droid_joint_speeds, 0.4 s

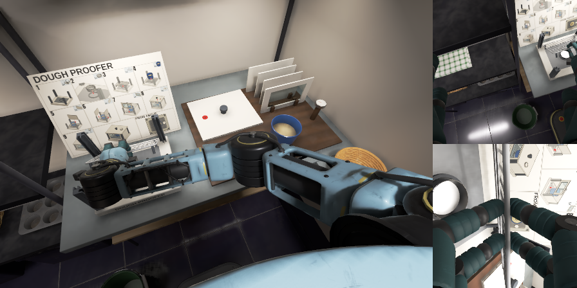R joints 57 -8 -88 76 5 -84 89, 525 127 147, 79 -1 -62, 62 -2 79, 0, tips 18 -7 128, 19 8 129, -19 8 129, -19 -7 128. L joints 38 105 26 91 -68 106 -98, 328 465 658, 72 -12 -68, -28 -95 -14, 112, tips 19 66 131, 19 -66 131, -19 -66 131, -19 66 131. Torso joints 865. Base. Head -20 54. Camera 119 -22 656, 55 -20 -81, -34 -94 0

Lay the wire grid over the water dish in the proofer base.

[-0.16, 0.01, -0.22, 0.05, -0.14, -0.03, 0.23, 1.00, 0.000, 0.000, 0.000, 0.000, 0.000, 0.000, 0.000, 0.000, 0.000, 0.000, 0.000, 0.000, 0.01, 0.00, 0.00, 0.00, 0.00, 0.01, 0.00, 0.00, 0.000, 0.000, 0.000, 0.000, 0.000, 0.000, 0.000, 0.000, 0.000, 0.000, 0.000, 0.000, 0.000, 0.000, 0.000, 0.000, 0.00, 0.00]
